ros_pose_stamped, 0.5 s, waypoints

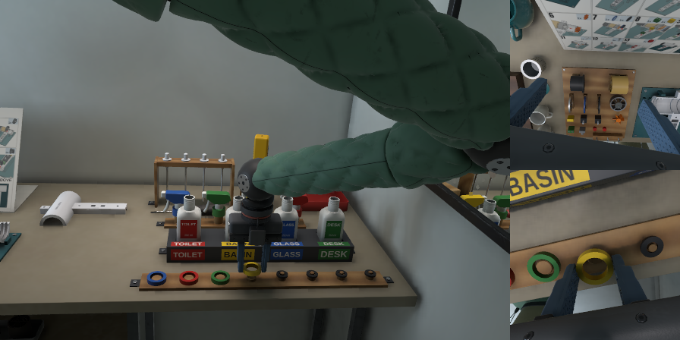R 565 -434 846, 0 0 -100, 19 -98 0, 41. L 716 569 1107, 0 0 -100, 0 -100 0, 110. Base. Camera -257 -467 1383, 93 5 -35, 8 -99 7
right_pose: {position: {x: 0.5654, y: -0.4337, z: 0.8461}, orientation: {x: -0.996, y: -0.095, z: 0.000, w: 0.000}}
right_gripper: {position: 0.0408}
left_pose: {position: {x: 0.7165, y: 0.5686, z: 1.1074}, orientation: {x: 1.000, y: 0.000, z: -0.001, w: 0.001}}
left_gripper: {position: 0.1100}
base: {forward: 0.0000, left: 0.0000, turn_left: 0.000}

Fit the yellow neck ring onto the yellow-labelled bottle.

right_pose: {position: {x: 0.6139, y: -0.4147, z: 0.9544}, orientation: {x: -0.995, y: -0.095, z: 0.001, w: 0.001}}
right_gripper: {position: 0.0311}
left_pose: {position: {x: 0.7162, y: 0.5688, z: 1.1075}, orientation: {x: 1.000, y: 0.000, z: -0.002, w: 0.001}}
